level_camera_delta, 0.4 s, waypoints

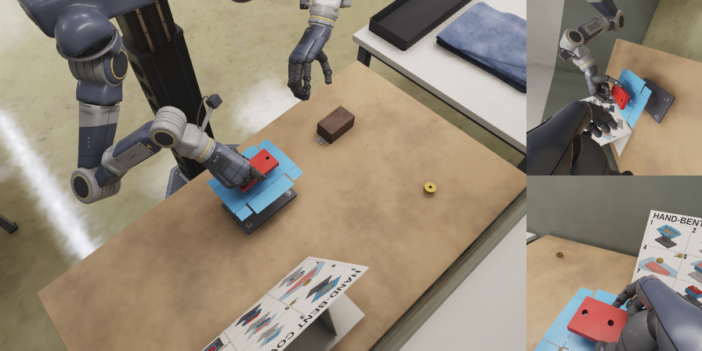R -84 830 515, 39 86 33, 66 -1 -75, 33, tips 17 13 125, 15 77 125, 6 45 63, -10 43 56, -22 42 51. L 69 728 678, 29 85 -44, 84 0 54, 64, tips 15 -7 124, 20 -86 125, 4 -87 125, -13 -86 121, -27 -89 109. Base. Camera 1005, -6 86 51, 100 7 0

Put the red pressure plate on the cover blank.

R499508500498498502485t503535491i504467490m500500500r500500500l500500500 L500500500500500500500t500500500i499500501m500500500r500500500l500500500 B500500500
